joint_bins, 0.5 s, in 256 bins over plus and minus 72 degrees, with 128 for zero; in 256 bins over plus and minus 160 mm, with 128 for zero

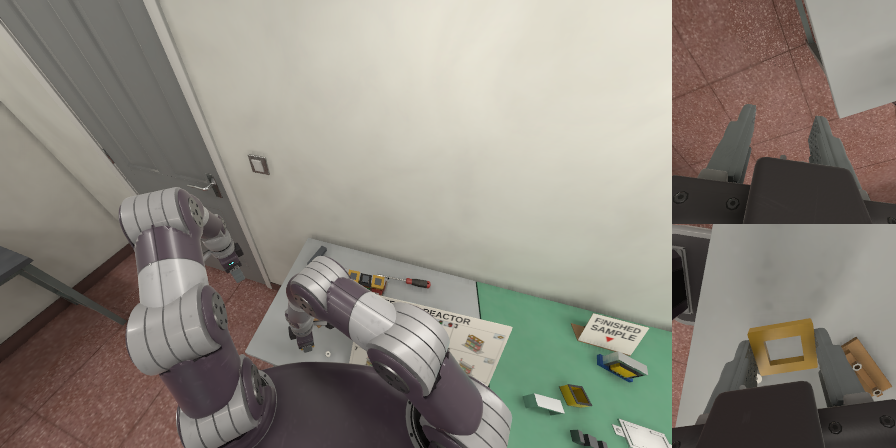R joints -55 50 33 84 1 13 -54, 277 128 60, 0 1 -100, 95 32 0, 53. L joints 27 27 27 90 0 36 -74, 423 379 235, 0 0 -100, -73 -68 0, 50. Torso joints 827. Base. Camera 22 9 905, 70 4 -71, 6 -100 0

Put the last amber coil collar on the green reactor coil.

148 104 124 143 127 141 128 118 128 128 128 128 128 128 128 136 128 128 128 128
